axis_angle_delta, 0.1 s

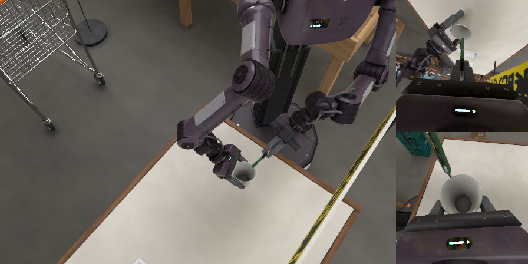R 475 -293 132, 36 62 -69, 87 -50 0, 69. L 468 -231 300, 30 -66 -69, 81 56 -17, 8. Camera 922 -468 1343, -47 2 -88, 11 99 -3

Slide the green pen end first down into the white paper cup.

right position: -0.1 0.0 0.1; gripper: 6.6
left position: 0.4 0.1 -0.4; rotation: 0.17 0.61 0.77 2.6; gripper: 0.6
